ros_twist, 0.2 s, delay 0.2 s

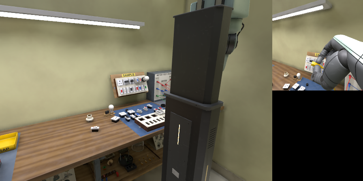R 237 418 477, -76 15 -63, -16 90 41, 0, tips 23 42 129, 25 66 132, 8 54 78, -13 51 69. Base. Camera -706 -432 551, 52 81 -26, 84 -54 0

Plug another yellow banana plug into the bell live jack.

twist: {linear: {x: 0.000, y: 0.000, z: 0.000}, angular: {x: 0.00, y: 0.00, z: 0.00}}
gripper: {position: 0.000}
thumb: {thumb_x: 0.000, thumb_y: 0.000, thumb_z: 0.000}
index: {index_x: 0.000, index_y: 0.000, index_z: 0.000}
middle: {middle_x: 0.000, middle_y: 0.000, middle_z: 0.000}
ring: {ring_x: 0.000, ring_y: 0.000, ring_z: 0.000}
cmd_vel: {linear: {x: 0.159, y: 0.000}, angular: {z: 0.00}}
